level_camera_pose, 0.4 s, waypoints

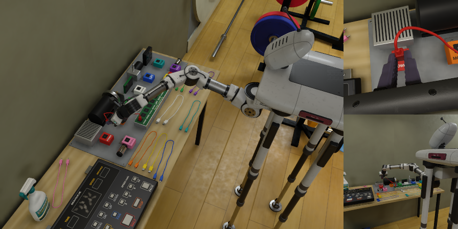R -274 1395 1170, -61 77 21, 33 1 94, 13. Base. Camera 2415, 3 75 66, 100 -4 0
R432849543439577521533501594013 B500500500

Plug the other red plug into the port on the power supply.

R425868541435571527538500592000
